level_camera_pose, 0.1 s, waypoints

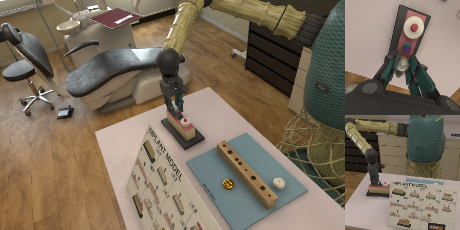R -72 679 804, 0 100 0, -86 0 -51, 27. Base. Camera 794, -8 66 74, 99 12 0
R482670451500600500414500449027 B500500500

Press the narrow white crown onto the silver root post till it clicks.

R482671451500600500414500449018
